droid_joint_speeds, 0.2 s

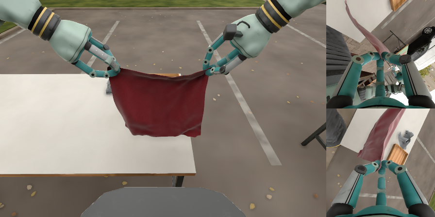R joints 129 48 -108 108 -76 71 -148, 483 -131 1174, 22 51 -83, 97 0 25, 0, tips 0 -7 148, 7 6 149, -5 6 148. L joints 101 53 -73 109 -89 84 30, 482 133 1174, 20 -64 -74, 97 0 26, 0, tips 0 10 145, 7 -5 144, -4 -4 144. Torso joints 360. Base. Head 0 45. Camera 108 -1 1397, 70 0 -71, 0 -100 0

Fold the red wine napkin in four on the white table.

[-0.01, 0.01, 0.00, -0.01, 0.00, 0.00, -0.02, 0.95, 0.000, 0.000, 0.000, 0.000, 0.000, 0.000, 0.000, 0.000, 0.000, 0.00, -0.01, 0.00, -0.01, -0.01, 0.00, 0.00, 1.00, 0.000, 0.000, 0.000, 0.000, 0.000, 0.000, 0.000, 0.000, 0.000, 0.000, 0.000, 0.000, 0.00, 0.00, 0.00]
